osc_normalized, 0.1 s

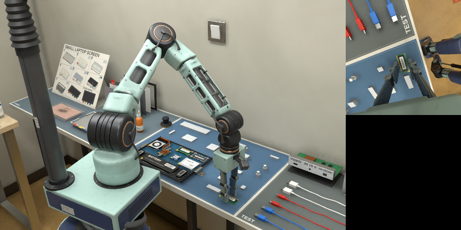R 309 -237 802, 0 0 -100, -96 28 0, 29. Base. Camera -665 -659 1655, 75 49 -45, 52 -85 -6

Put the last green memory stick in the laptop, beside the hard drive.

[0.000, 0.000, 0.000, 0.000, 0.000, 0.000, 0.67, 0.000, 0.000, 0.000]
